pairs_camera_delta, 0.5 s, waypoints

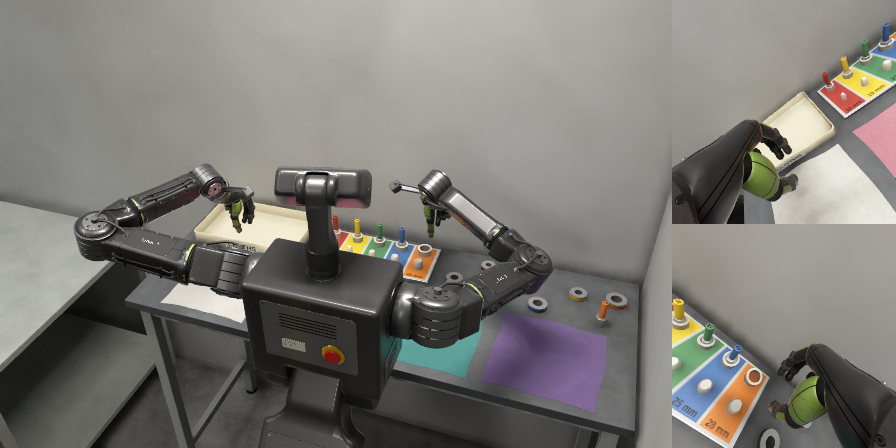R 263 8 1781, 4 82 58, 29 -56 77, 37, tips 15 21 124, 24 73 125, 6 73 125, -10 40 66, -22 39 60. L -254 -1 1793, 5 82 57, -37 55 -75, 29, tips 15 -25 125, 24 -68 125, 6 -69 126, -10 -40 66, -21 -39 60. Base. Camera 1172, -5 -82 -57

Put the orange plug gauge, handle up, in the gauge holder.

R: position x=+157 y=+56 z=-90 rotation rx=+0.2 ry=+9.5 rz=+6.5 grip=+1 thumb thumb_x=+0 thumb_y=+0 thumb_z=+0 index index_x=+0 index_y=+0 index_z=+0 middle middle_x=+0 middle_y=+0 middle_z=+0 ring ring_x=+0 ring_y=+0 ring_z=+0 little little_x=+0 little_y=+0 little_z=+0 | L: position x=+0 y=+0 z=+0 rotation rx=+0.0 ry=-0.1 rz=+0.1 grip=+1 thumb thumb_x=+0 thumb_y=+0 thumb_z=+0 index index_x=+0 index_y=+0 index_z=+0 ring ring_x=+0 ring_y=+0 ring_z=+0 little little_x=+0 little_y=+0 little_z=+0 | base forward=+0 left=+0 turn_left=+0.0
